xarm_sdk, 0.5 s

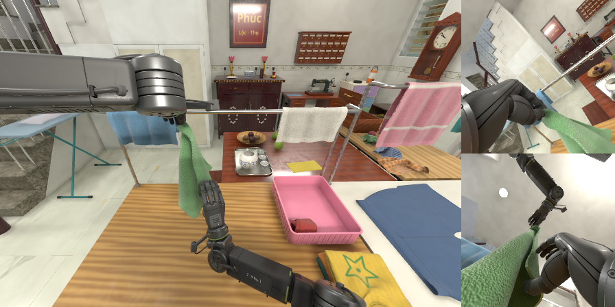R 538 87 1063, 90 33 27, -25 -9 96, 55, tips 12 6 104, 18 73 105, 4 73 105, -11 74 102, -23 75 92. L 558 130 1289, 45 11 -88, -86 -22 -47, 0, tips 12 -38 103, 19 -45 106, 4 -35 103, -11 -38 102, -24 -40 92. Base. Head 0 32. Camera 144 1 1448, 85 0 -53, 0 -100 0
right.set_servo_cartesian([537.9, 87.0, 1062.9, 74.4, 0.2, 110.1])
right.set_gripper_position(577)
right.move_thumb(12.3, 5.9, 104.0)
right.move_index(17.5, 73.1, 105.3)
right.move_middle(3.6, 73.2, 105.3)
right.move_ring(-10.6, 73.7, 102.4)
right.move_little(-23.3, 75.2, 91.7)
left.set_servo_cartesian([558.0, 129.6, 1288.6, -152.1, -0.3, -75.7])
left.set_gripper_position(0)
left.move_thumb(12.3, -37.7, 103.3)
left.move_index(19.1, -45.2, 106.4)
left.move_middle(3.8, -34.8, 102.9)
left.move_ring(-10.7, -38.2, 102.3)
left.move_little(-23.7, -40.0, 91.9)
base.move(0.0, 0.0, 0.0)
head.move(0.0, 31.9)

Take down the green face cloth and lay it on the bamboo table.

right.set_servo_cartesian([537.0, 83.3, 1080.1, 80.0, 0.3, 110.0])
right.move_thumb(12.4, 5.9, 104.0)
right.move_index(17.5, 73.3, 105.3)
right.move_middle(3.6, 72.7, 105.2)
right.move_ring(-10.5, 73.9, 102.4)
right.move_little(-23.1, 74.8, 92.0)
left.set_servo_cartesian([557.9, 129.4, 1288.8, -152.1, -0.3, -75.7])
left.move_thumb(17.4, -65.2, 86.3)
left.move_index(15.2, -23.3, 96.0)
left.move_middle(4.5, -31.5, 100.1)
left.move_ring(-10.6, -38.8, 102.3)
left.move_little(-23.6, -40.0, 91.9)
base.move(0.1, -0.2, 0.0)
head.move(0.0, 32.0)
